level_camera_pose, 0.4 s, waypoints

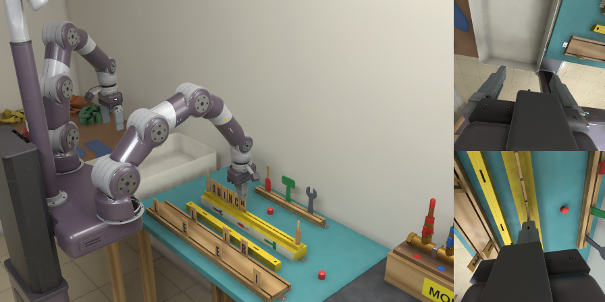R 33 901 1552, 2 99 13, 76 -9 64, 3. L -451 710 1793, 0 100 0, 64 0 -77, 94. Base. Camera 1860, -1 42 91, 100 2 0
R508725638502599513576491564003 L387677698500600500564500423094 B500500500

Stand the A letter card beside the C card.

R507726637502599513576490564000
